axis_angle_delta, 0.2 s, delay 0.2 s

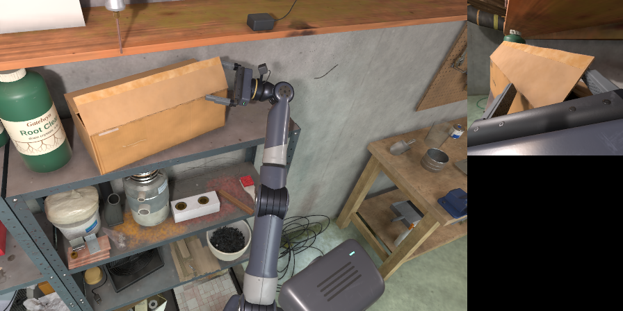R 361 -423 1660, 95 27 17, 17 -88 45, 110. Camera 115 400 2204, 13 -69 -71, -96 -26 8

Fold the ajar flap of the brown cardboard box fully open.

position: -1.2 0.7 0.9; rotation: -0.79 -0.62 -0.01 27.9
